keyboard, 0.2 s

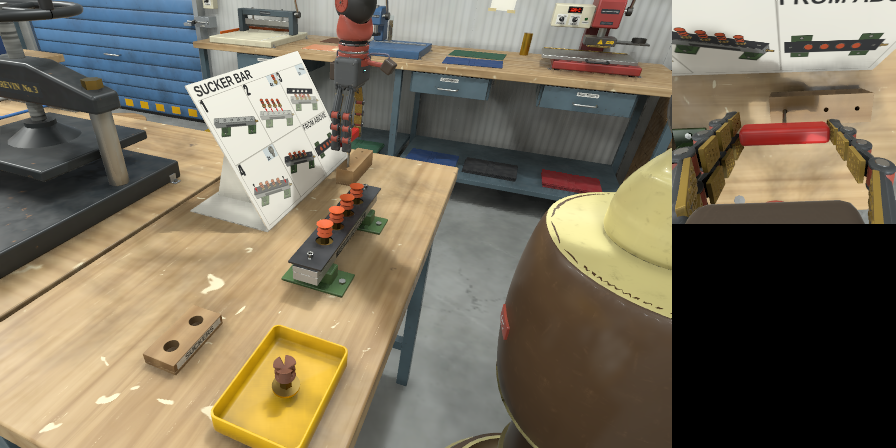R 40 331 918, 0 100 0, 38 0 92, 93. Camera 445, 1 53 85, 100 -2 0

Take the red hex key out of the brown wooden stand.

> x17
